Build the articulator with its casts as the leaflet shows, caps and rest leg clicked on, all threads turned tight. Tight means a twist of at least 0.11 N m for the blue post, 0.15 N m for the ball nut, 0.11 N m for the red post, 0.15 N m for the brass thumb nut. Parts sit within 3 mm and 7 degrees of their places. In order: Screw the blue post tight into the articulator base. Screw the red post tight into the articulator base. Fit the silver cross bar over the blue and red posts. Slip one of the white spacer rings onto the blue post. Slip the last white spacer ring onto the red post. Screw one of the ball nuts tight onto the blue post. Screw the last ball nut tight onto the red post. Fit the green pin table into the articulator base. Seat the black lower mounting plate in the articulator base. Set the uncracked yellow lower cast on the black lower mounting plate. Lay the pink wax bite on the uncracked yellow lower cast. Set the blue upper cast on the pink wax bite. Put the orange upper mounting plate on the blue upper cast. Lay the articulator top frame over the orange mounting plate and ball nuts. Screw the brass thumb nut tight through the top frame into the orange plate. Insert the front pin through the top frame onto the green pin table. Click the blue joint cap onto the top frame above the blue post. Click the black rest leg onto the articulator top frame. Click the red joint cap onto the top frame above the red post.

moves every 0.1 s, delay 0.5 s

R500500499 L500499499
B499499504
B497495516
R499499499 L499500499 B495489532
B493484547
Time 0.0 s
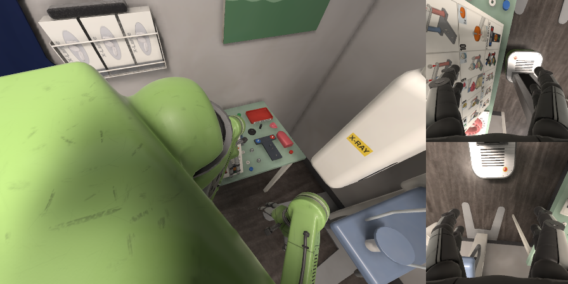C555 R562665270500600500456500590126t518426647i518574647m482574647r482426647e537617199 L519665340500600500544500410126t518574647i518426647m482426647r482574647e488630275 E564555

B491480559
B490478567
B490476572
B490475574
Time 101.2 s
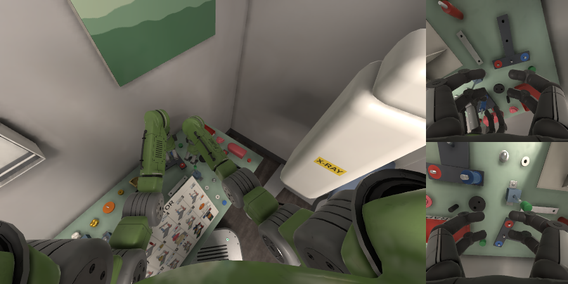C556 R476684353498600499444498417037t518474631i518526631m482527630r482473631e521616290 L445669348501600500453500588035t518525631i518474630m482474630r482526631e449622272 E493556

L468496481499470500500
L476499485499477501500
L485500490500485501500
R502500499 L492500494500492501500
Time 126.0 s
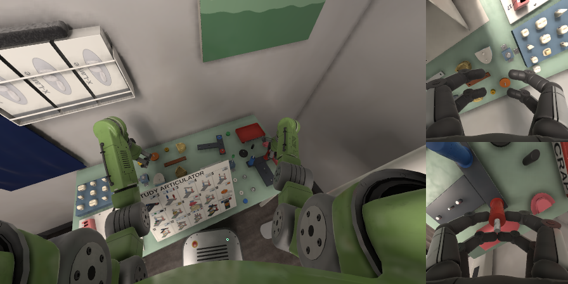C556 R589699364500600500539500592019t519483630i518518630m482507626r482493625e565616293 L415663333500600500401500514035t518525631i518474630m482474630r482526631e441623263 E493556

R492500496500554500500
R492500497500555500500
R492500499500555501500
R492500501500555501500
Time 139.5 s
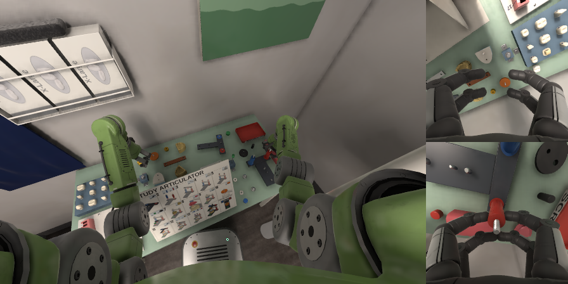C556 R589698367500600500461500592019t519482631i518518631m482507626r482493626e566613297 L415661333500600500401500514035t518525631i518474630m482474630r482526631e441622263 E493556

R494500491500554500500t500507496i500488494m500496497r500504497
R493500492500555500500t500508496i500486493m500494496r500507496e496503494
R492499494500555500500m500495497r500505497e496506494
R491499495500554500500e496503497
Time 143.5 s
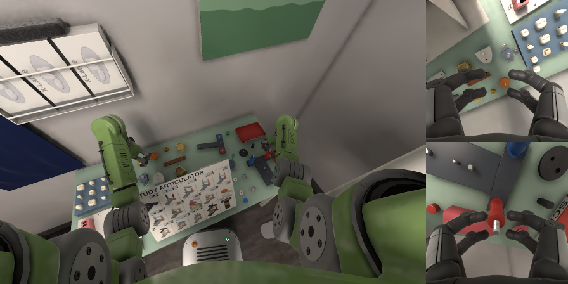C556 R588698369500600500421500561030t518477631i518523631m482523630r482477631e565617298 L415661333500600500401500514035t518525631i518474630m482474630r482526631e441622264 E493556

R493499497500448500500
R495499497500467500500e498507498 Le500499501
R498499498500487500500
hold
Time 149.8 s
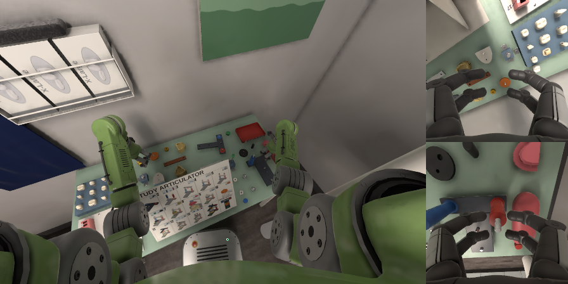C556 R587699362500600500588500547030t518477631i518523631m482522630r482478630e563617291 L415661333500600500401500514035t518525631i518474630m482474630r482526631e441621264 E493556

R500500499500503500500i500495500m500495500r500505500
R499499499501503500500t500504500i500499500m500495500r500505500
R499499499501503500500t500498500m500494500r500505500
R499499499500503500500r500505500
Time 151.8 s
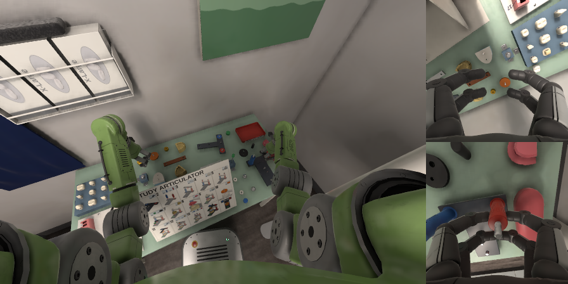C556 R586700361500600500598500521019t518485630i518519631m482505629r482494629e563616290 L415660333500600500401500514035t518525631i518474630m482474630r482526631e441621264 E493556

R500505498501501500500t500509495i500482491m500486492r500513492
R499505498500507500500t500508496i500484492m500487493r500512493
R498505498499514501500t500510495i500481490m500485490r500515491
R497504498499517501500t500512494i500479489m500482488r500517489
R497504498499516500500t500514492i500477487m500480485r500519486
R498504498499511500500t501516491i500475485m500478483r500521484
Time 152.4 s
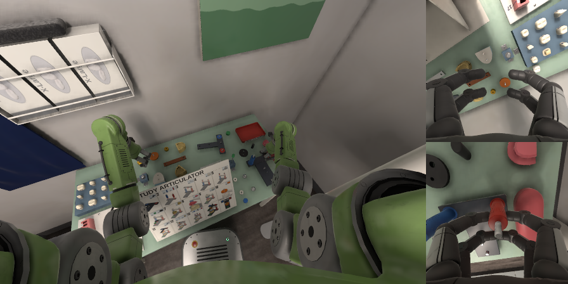C556 R586702361500600501598499520019t518484630i518519630m482505629r482494629e563616291 L415661333500600500401500514035t518525631i518474630m482474630r482526631e441622264 E493556

Rt501518490i500473483m500476481r500523482
hold
hold
hold
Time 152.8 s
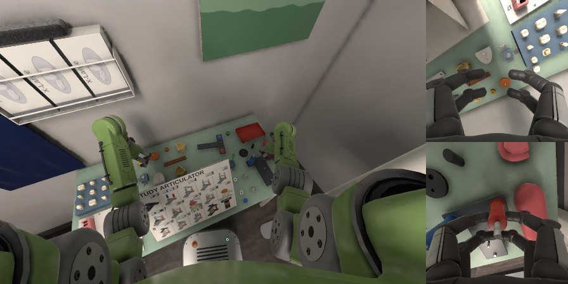C556 R585702362500600501600500500019t518484630i518519630m482504630r482494629e563615291 L415661333500600500401500514035t518525631i518474630m482474630r482526631e441622264 E493556

R498504498499507500500
R497504499499514500500
R497504499500518501500
R497504499500517501500
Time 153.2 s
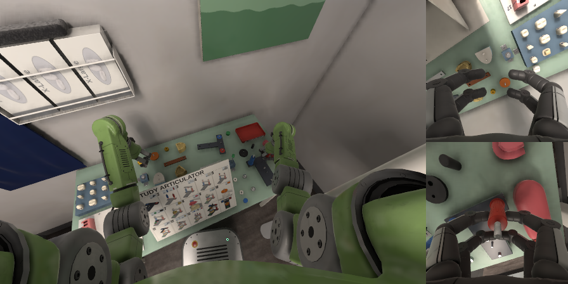C555 R585702362500600501600500496019t519484630i518519630m482504630r482494629e563615291 L415661333500600500401500514035t518525631i518474630m482474630r482526631e441622264 E493556

R498504499499511500500
hold
R499504498499502501500
hold
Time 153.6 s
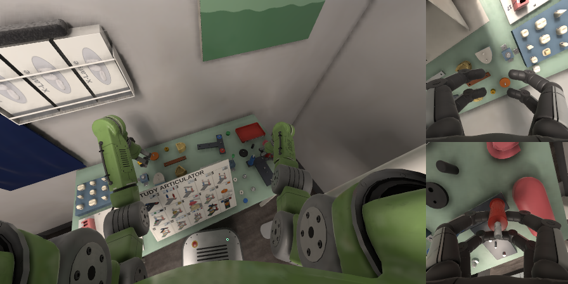C555 R584702362500600501598500481019t519484630i518519630m482504630r482494629e563615291 L415661333500600500401500514035t518525631i518474630m482474630r482526631e441622264 E493556

hold
R499502497t499514492i500478488m500481486r500519487 L505497500500501500500t500501500m500499500
R499501497t500505498i500492497m500493496r500507496 L511494500500502500500
Rt500499500i500499500m500500501r500500501 L522488499500505500500e508489496
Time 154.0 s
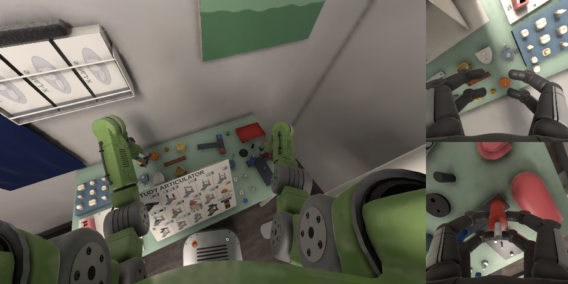C556 R584702362501600501596500473019t519484630i518519630m482504630r482494629e562614291 L415661333500600500401500514035t518525631i518474630m482474630r482526631e441622264 E493556

R499501497t500498500i500501500m500501500r500499500e500502501 L534483499500507500500e511482493
Ri500501500m500501499r500499499 L546480499500510500500e514477492
R500500498t500498500i500502500m500502499r500498499 L555481499500511500500e515477492
R500492499t500495500i500505500m500506500r500493500 L560482500500512499500e515481495
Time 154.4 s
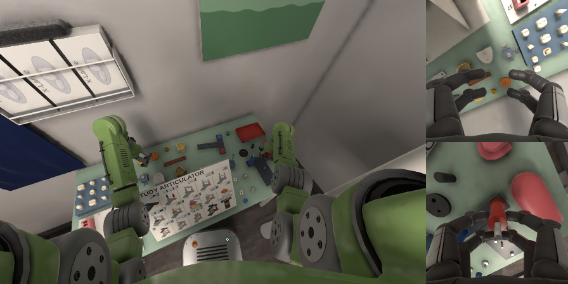C556 R584702362500600501596500472019t519484630i518519630m482504630r482494629e562614291 L417660333500600500401500516036t518526631i518474630m482474630r482526631e442621264 E493556

R500485499t500488500i500511500m500518501r500483501 L562486500500512499500
R499472500t500492500i500508500m500517500 L562491500500512499500
R499462499500498500500t500497500i500504500m500513500 L561495500500511499500
R499464496500488500500t500502500i500498500 L553499500500510499500
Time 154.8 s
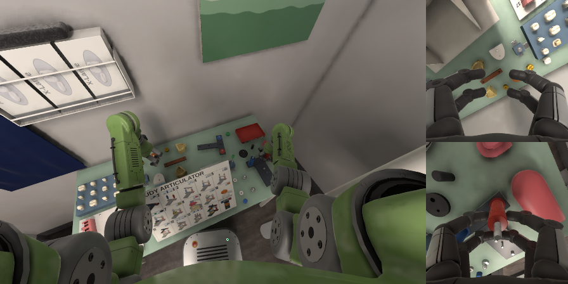C556 R584704361500600500596500471024t519481630i518521630m482507630r482492630e562617291 L435654333499600500404499528036t518526631i518474630m482474630r482526631e447614260 E493556

R499475492500477500500i500496500r500498500 L544502499500509499500
R499486492499468500500 L531504499500506499500
R499493494499462500500 L518505499500503499500
R498497495500459500500 L508503500e502499501
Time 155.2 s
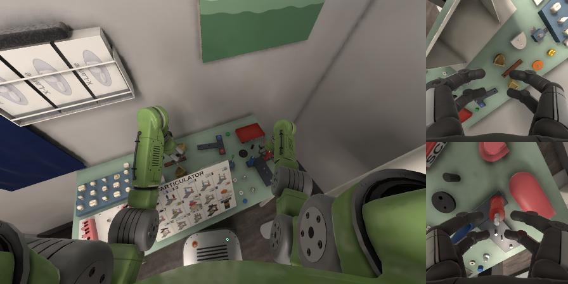C556 R583693361500600501596500472042t519472630i518530631m482523630r482476631e561614288 L461650333499600500410499544036t518526631i518474630m482474630r482526631e453611260 E493556

R498498495500459500500
R499499494500459500500
R499499494500459500500
R499499494500459500500
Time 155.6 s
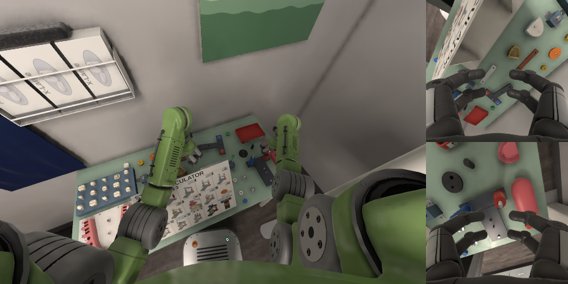C556 R583686359500600500599500515036t519474630i518526631m482525631r482475631e560613286 L475652333499600500415499552036t518526631i518474630m482474630r482526631e457612262 E493556

R499499495500459500500
R499499495500459500500
R499499495500459500500
R499499494500459500500
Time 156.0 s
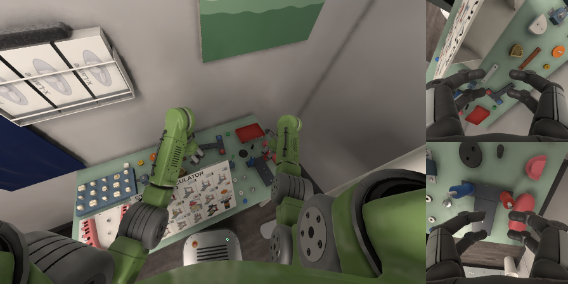C556 R583686357500600500573500568036t519474630i518526631m482525631r482474631e560615283 L476652333500600500415500552036t518526631i518474630m482474630r482526631e457611262 E493556

R499499494500459500500
R498499494500459500500e499508496
R498499494500459500500e499508496
R499500494500459500500e499508496 L499499498500501500500e500500501
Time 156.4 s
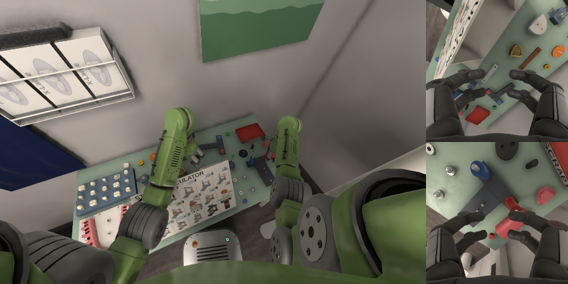C556 R583686355500600500523500597036t519474630i518526631m482525631r482474631e559617281 L476652333500600500415500552036t518526631i518474630m482474630r482526631e457611262 E493556

R499499495500459500500e500503499 Le500498500
R499500494500459500500
R499499495500459500500
R499499494500459500500
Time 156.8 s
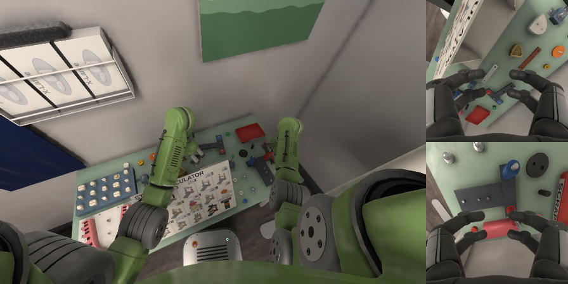C556 R582685353500600500464500593036t519474630i518526631m482525631r482474631e559619279 L475651333500600500415500552036t518526631i518474630m482474630r482526631e457611262 E493556

R499499495500459499500
R499500494501459500500
R498499494500459500500
R499499494500459500500
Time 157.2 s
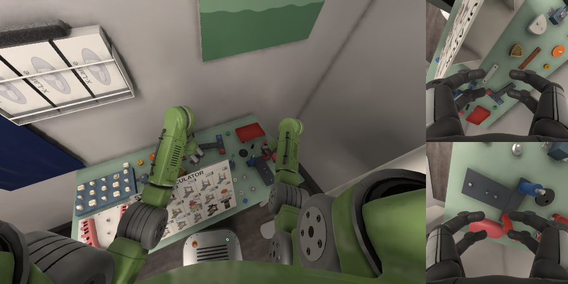C556 R582685351499600500418500557036t519474630i518526631m482525631r482474631e558621278 L475651333500600500415500553036t518526631i518474630m482474630r482526631e457610262 E493556

R498499495500459500500
R499499495500459500500
R499499494500459500500
R499500494500459500500
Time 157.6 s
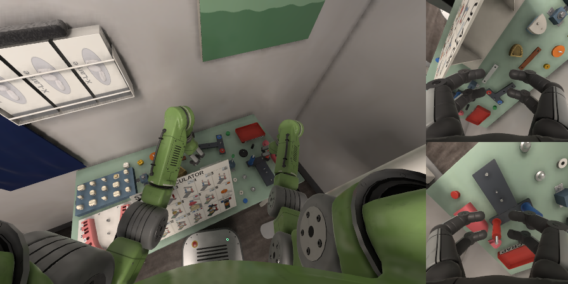C556 R582685349500600500400500501036t519474630i518526631m482525631r482474631e558623276 L475651333500600500415500553036t518526631i518474630m482474630r482526631e457610262 E493556

R499499495501461500500
R499499495501466500500
R499499496500472500500
R499499497500479499500
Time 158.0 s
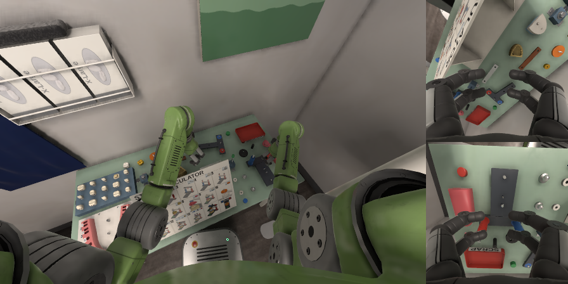C556 R582685347500600500417500444036t519474630i518526631m482525631r482474631e557625274 L475651333500600500415500553036t518526631i518474630m482474630r482526631e457610262 E493556

R499499498500485499500
R499500498500492500500
hold
hold
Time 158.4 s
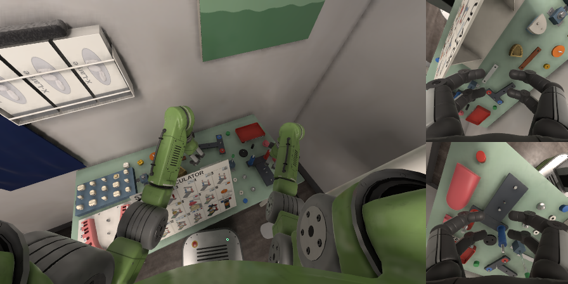C556 R581685346499600500454500411036t519474630i518526631m482525631r482474631e557626272 L475651333500600500415500553036t518526631i518474630m482474630r482526631e457610262 E493556

hold
hold
hold
L498498499
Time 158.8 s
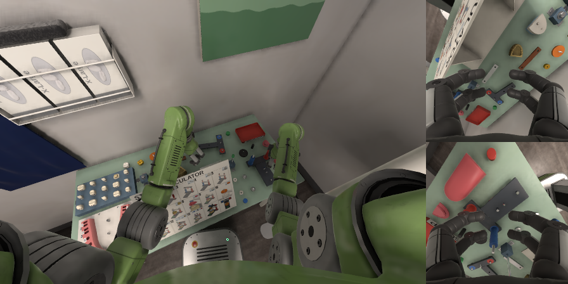C556 R581685345500600500467500406036t519474630i518526631m482525631r482474631e557627272 L475651333500600500415500553036t518526631i518474630m482474630r482526631e457610262 E493556

hold
L499498498
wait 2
L499500499
B501504497
B503514489
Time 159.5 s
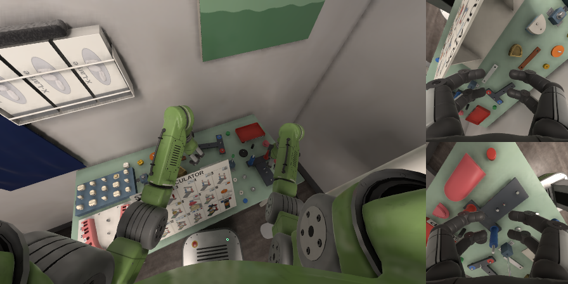C556 R581685345500600500467500406036t519474630i518526631m482525631r482474631e557627272 L475650333500600500415500553036t518526631i518474630m482474630r482526631e457610262 E493556

B506528479
B509540469
B512550462
B514557457
B514560456
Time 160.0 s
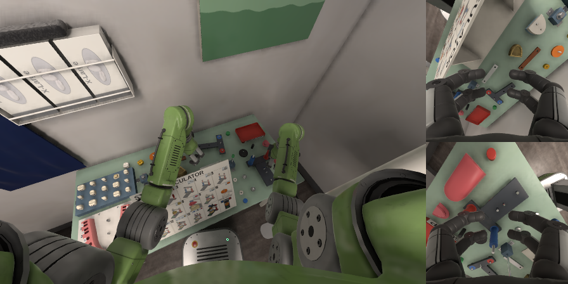C556 R581685345499600500467500406036t519474630i518526631m482525631r482474631e555627272 L475650333500600500415500553036t518526631i518474630m482474630r482526631e455610262 E493556

B514558456
B512552460
B510544466
B508533475
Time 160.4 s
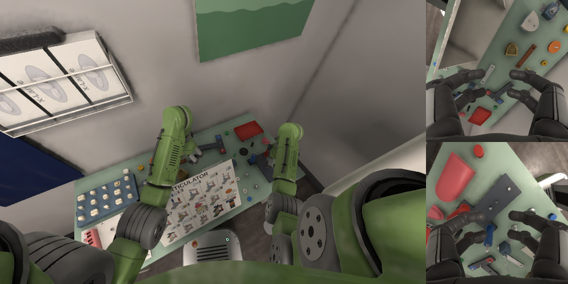C555 R580685346500600500467500406036t519474630i518526631m482525631r482474631e553627272 L474650334500600500415500553036t518526631i518474630m482474630r482526631e453610263 E493556

B505519485
hold
hold
hold
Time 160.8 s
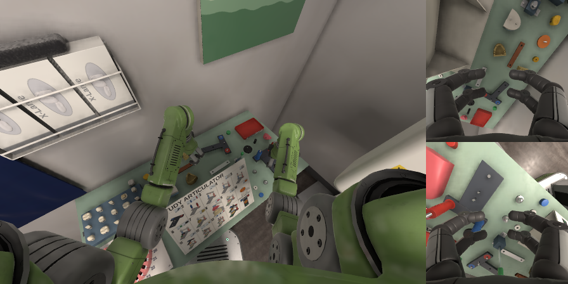C556 R582684345500600500467500406036t519474630i518526631m482525631r482474631e557627272 L476650333500600500415500553036t518526631i518474630m482474630r482526631e457610262 E493556

hold
hold
hold
hold
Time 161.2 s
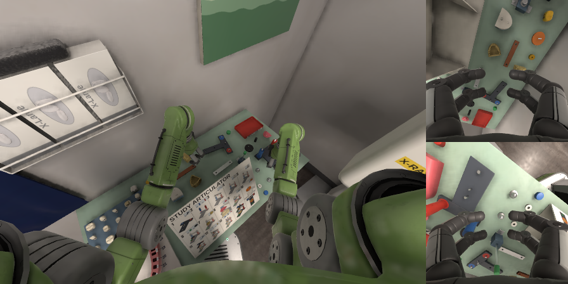C556 R583684345500600500467500406036t519474630i518526631m482525631r482474631e559627272 L476650333500600500415500553036t518526631i518474630m482474630r482526631e459610261 E493556

hold
hold
hold
L503502503500501500500
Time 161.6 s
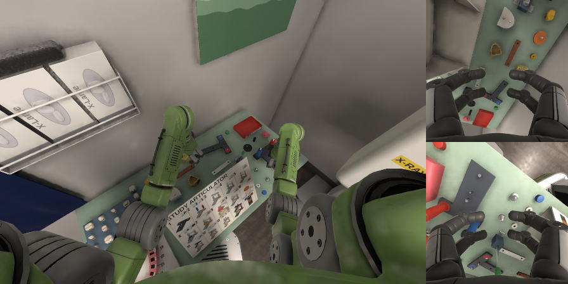C556 R581685345499600500467500406036t519474630i518526631m482525631r482474631e556627272 L475650333500600500415500553036t518526631i518474630m482474630r482526631e456610262 E493556

L505507508500502500500
L508516516500503500500
L513524522500504500500
L519534527501506500500
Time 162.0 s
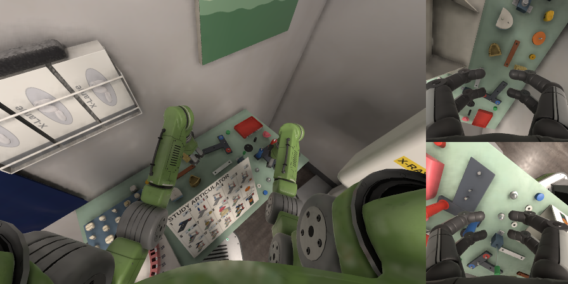C556 R581685345500600500467500406036t519474630i518526631m482525631r482474631e557627272 L475650333500600500415500553036t518526631i518474630m482474630r482526631e457610261 E493556

L524541528501508500500
L529547524501508499500
L532549519501508499500
L533550511502508499500
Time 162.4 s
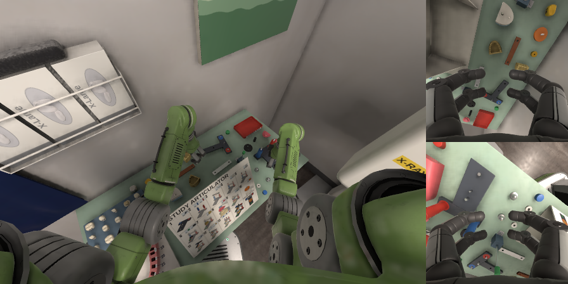C556 R581685346500600500467500406036t519474630i518526631m482525631r482474631e557627272 L478655338500600499417500556036t518526631i518474630m482474630r482526631e459612268 E493556

L534550505502509499500
L535550499502509499500
L535548495502508499500
L530543493501507499500
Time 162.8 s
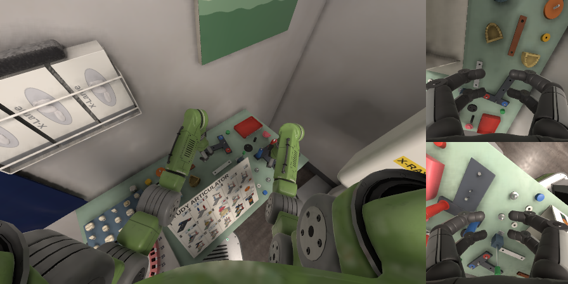C556 R581685345500600500467500406036t519474630i518526631m482525631r482474631e557627272 L489673349499600498424501565036t518526631i518474630m482474630r482526631e465618278 E493556

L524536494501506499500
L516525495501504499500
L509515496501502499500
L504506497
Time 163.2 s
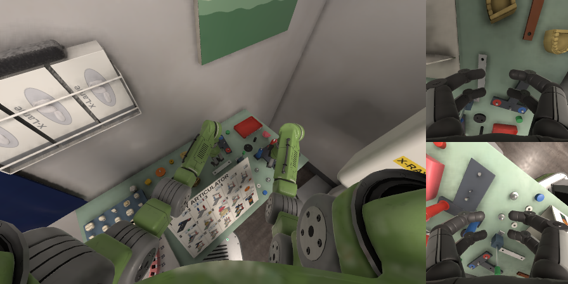C556 R581685345500600500467500406036t519474630i518526631m482525631r482474631e557627272 L503694351499600499432500574036t518526631i518474630m482474630r482526631e473620283 E493556

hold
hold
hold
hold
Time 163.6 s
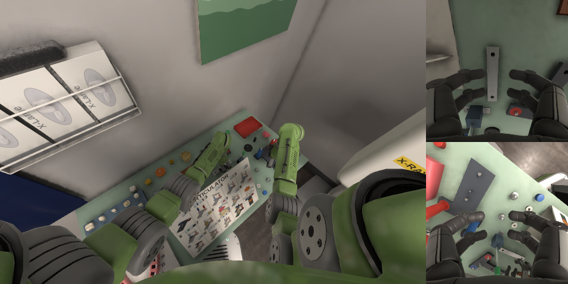C556 R581685345500600500467500406036t519474630i518526631m482525631r482474631e556627272 L512707349499600499438500578036t518526631i518474630m482474630r482526631e477619286 E493556

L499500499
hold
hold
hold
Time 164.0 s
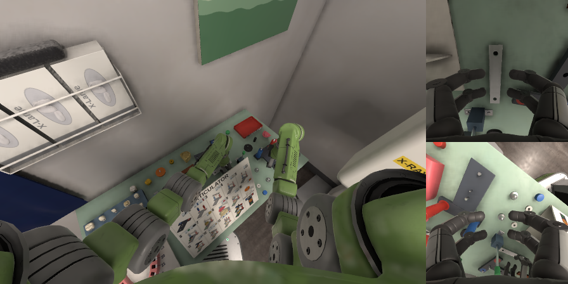C556 R581685345500600500467500406036t519474630i518526631m482525631r482474631e557627272 L513708349500600500438500579036t518526631i518474630m482474630r482526631e478620286 E493556

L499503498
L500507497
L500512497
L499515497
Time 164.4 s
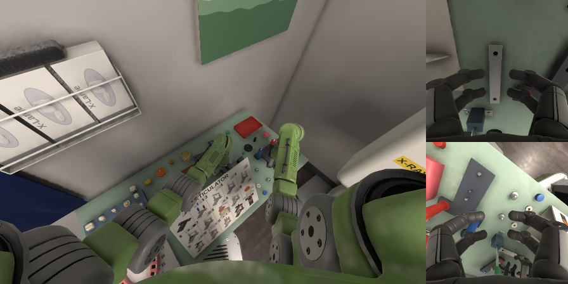C556 R581685345500600500467500406036t519474630i518526631m482525631r482474631e557627272 L513709349500600500438500579036t518526631i518474630m482474630r482526631e478620285 E493556

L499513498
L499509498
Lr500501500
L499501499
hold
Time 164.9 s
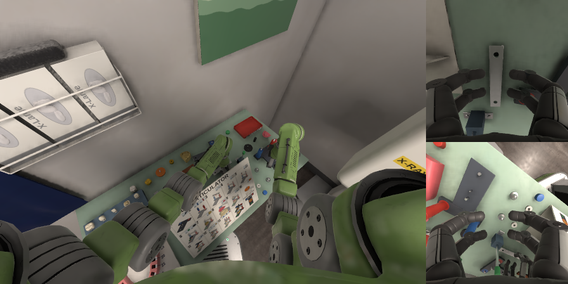C556 R581685345500600500467500406036t519474630i518526631m482525631r482474631e557627272 L513713349500600500438500579036t518526631i518474630m482474630r482526631e479619287 E493556

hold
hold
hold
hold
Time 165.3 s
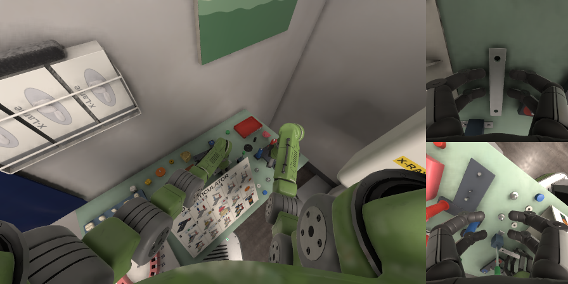C556 R581685345500600500467500406036t519474630i518526631m482525631r482474631e557627272 L513716348500600500438500579036t518526631i518474630m482474630r482526631e479618288 E493556

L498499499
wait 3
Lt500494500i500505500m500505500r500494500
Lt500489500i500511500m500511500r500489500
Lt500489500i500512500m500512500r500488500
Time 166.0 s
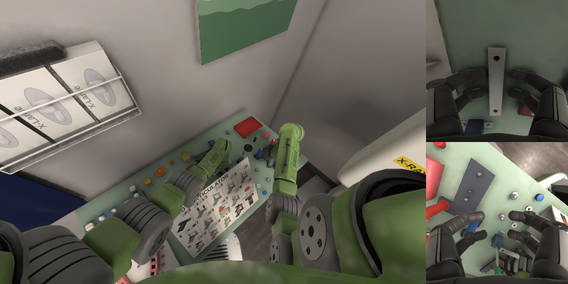C556 R581685345500600500467500406036t519474630i518526631m482525631r482474631e557627272 L513716349500600500438500579036t518526631i518474630m482474630r482526631e479618288 E493556

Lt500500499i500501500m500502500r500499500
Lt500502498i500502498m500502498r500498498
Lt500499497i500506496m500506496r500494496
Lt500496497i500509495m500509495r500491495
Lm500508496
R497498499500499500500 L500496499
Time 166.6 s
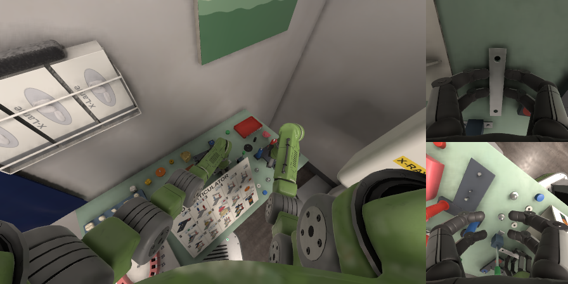C556 R581685345500600500467500406036t519474630i518526631m482525631r482474631e557627272 L513716349500600500438500579020t518518632i518481631m482481631r482518631e479618288 E493556

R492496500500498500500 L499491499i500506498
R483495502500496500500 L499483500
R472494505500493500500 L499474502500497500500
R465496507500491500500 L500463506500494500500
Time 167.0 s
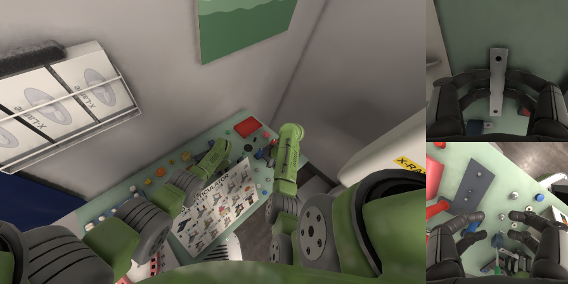C556 R581685345500600500467500406036t519474630i518526631m482525631r482474631e557627272 L513716348500600500438500579020t518519629i518483629m482482629r482518630e479618288 E493556

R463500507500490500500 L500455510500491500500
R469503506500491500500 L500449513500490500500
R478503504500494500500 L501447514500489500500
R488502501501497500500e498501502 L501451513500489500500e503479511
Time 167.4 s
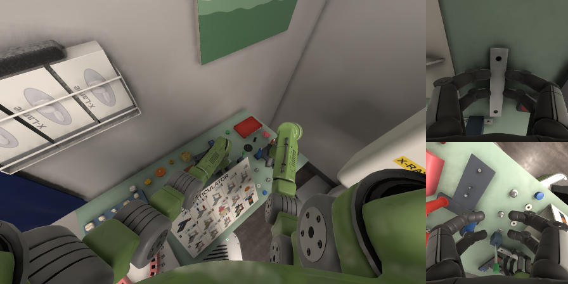C556 R576683346500600500471500404036t519474630i518526631m482525631r482474631e555626272 L513712349500600500438500578020t518519629i518483629m482482629r482518630e478620286 E493556

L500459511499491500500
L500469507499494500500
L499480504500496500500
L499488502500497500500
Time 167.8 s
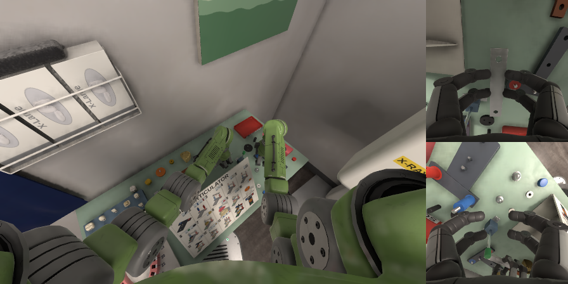C556 R563684349500600500484500401036t519474630i518526631m482525631r482474631e552626273 L514693354500600500428500570020t518519629i518483629m482482629r482518630e477616286 E493556

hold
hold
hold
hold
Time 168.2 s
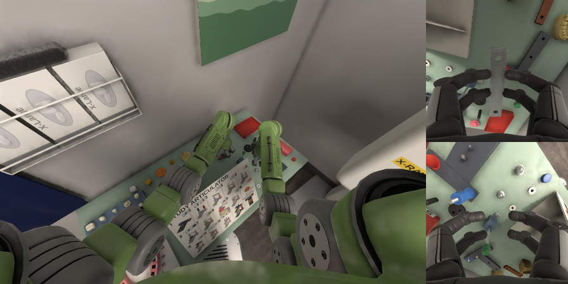C556 R561685350500600500485500401036t519474630i518526631m482525631r482474631e552628273 L514678358500600500421500561020t518519629i518483629m482482629r482518630e478611289 E493556

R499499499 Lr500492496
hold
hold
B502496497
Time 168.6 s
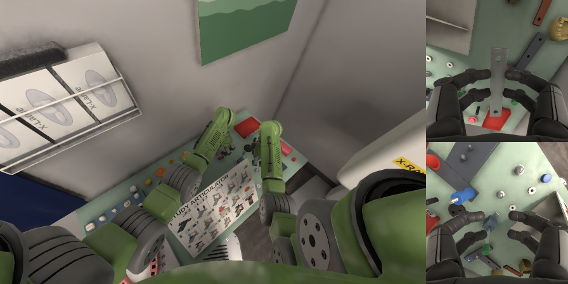C556 R561685350500600500485500401036t519474630i518526631m482525631r482474631e552628273 L514677358500600500420500559020t518519629i518483629m482482629r482518630e478610290 E493556

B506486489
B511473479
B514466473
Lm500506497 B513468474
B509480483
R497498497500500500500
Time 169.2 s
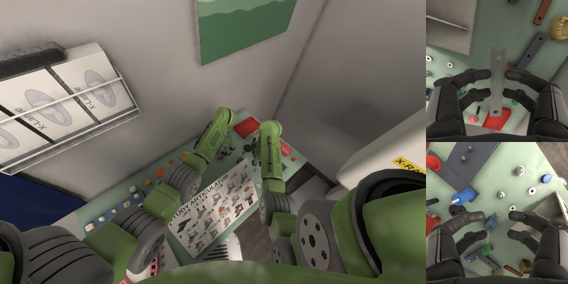C555 R562685350501600501485501401036t519474630i518526631m482525631r482474631e554628274 L515676359501600500420500559020t518519629i518483629m482482629r482518630e480610291 E493556

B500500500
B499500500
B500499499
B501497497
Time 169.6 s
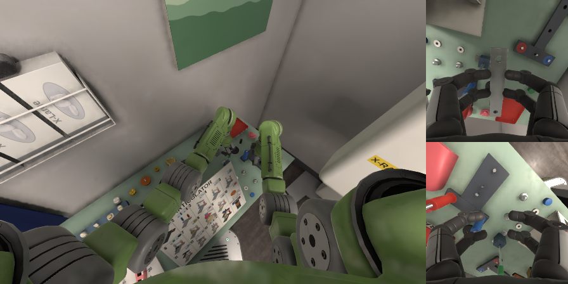C556 R560686349499600500485500401036t519474630i518526631m482525631r482474631e548627271 L512677358499600499420500559020t518519629i518483629m482482629r482518630e475610288 E493556

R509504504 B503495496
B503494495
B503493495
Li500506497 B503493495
